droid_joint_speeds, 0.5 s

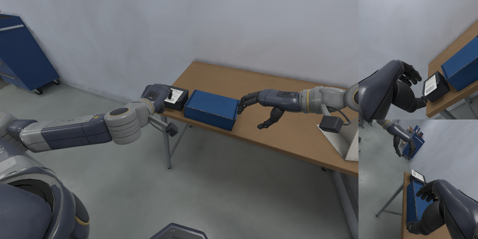R joints 58 79 -62 100 105 -68 -25, 485 -136 985, 14 27 -95, 43 85 31, 64, tips 15 7 124, 21 86 126, 4 86 125, -13 87 122, -27 89 109. L joints 60 86 -85 132 19 -71 69, 502 165 978, 61 4 -79, -78 17 -60, 36, tips 15 -21 124, 21 -73 125, 4 -72 126, -13 -74 122, -28 -74 109. Torso joints 447. Base. Head 13 45. Camera 112 19 1310, 68 16 -71, 23 -97 0

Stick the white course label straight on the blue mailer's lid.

[0.00, 0.00, 0.00, 0.00, 0.00, 0.00, 0.00, 0.34, 0.000, 0.000, 0.000, 0.000, 0.000, 0.000, 0.000, 0.000, 0.000, 0.000, 0.000, 0.000, 0.000, 0.000, 0.000, -0.19, -0.35, -0.30, -0.65, -1.16, 0.25, 0.29, 0.77, 0.001, -0.012, -0.002, 0.000, 0.006, -0.001, 0.000, 0.002, -0.001, 0.000, 0.002, 0.000, 0.000, 0.000, 0.000, -0.002, 0.000, 0.000, 0.000, 0.00, 0.00]
